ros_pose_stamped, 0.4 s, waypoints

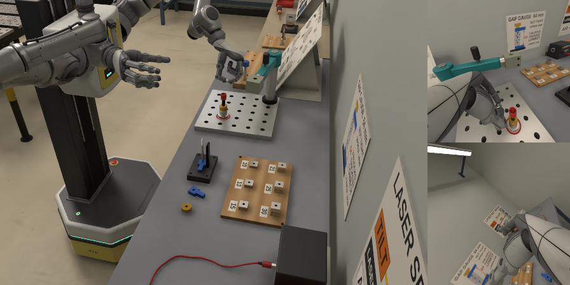R 493 -406 1187, 99 12 -3, 13 -99 8, 104, tips 9 -10 133, 25 112 135, 7 113 135, -11 113 131. L 610 -94 993, -3 -44 -90, -100 6 0, 3, tips 17 -37 122, 19 -63 123, 7 -49 68, -11 -47 61. Base. Camera 844 -1266 1621, -19 78 -60, 97 24 0
right_pose: {position: {x: 0.4932, y: -0.4061, z: 1.1871}, orientation: {x: -0.715, y: -0.072, z: -0.696, w: 0.017}}
right_gripper: {position: 0.1037}
right_thumb: {thumb_x: 0.0088, thumb_y: -0.0100, thumb_z: 0.1331}
right_index: {index_x: 0.0249, index_y: 0.1123, index_z: 0.1349}
right_middle: {middle_x: 0.0065, middle_y: 0.1127, middle_z: 0.1353}
right_ring: {ring_x: -0.0114, ring_y: 0.1131, ring_z: 0.1313}
left_pose: {position: {x: 0.6102, y: -0.0941, z: 0.9929}, orientation: {x: 0.667, y: -0.710, z: 0.155, w: 0.165}}
left_gripper: {position: 0.0029}
left_thumb: {thumb_x: 0.0175, thumb_y: -0.0369, thumb_z: 0.1217}
left_index: {index_x: 0.0187, index_y: -0.0633, index_z: 0.1234}
left_middle: {middle_x: 0.0070, middle_y: -0.0487, middle_z: 0.0684}
left_ring: {ring_x: -0.0112, ring_y: -0.0466, ring_z: 0.0609}
base: {forward: 0.0000, left: 0.0000, turn_left: 0.000}

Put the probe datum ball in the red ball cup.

right_pose: {position: {x: 0.4928, y: -0.4057, z: 1.1874}, orientation: {x: -0.714, y: -0.073, z: -0.696, w: 0.017}}
left_pose: {position: {x: 0.6080, y: -0.1276, z: 0.9729}, orientation: {x: 0.654, y: -0.721, z: 0.156, w: 0.168}}
left_gripper: {position: 0.0000}
left_thumb: {thumb_x: 0.0174, thumb_y: -0.0438, thumb_z: 0.1197}
left_index: {index_x: 0.0198, index_y: -0.0567, index_z: 0.1207}
left_middle: {middle_x: 0.0070, middle_y: -0.0489, middle_z: 0.0682}
left_ring: {ring_x: -0.0112, ring_y: -0.0467, ring_z: 0.0607}
base: {forward: -0.0002, left: 0.0000, turn_left: 0.000}
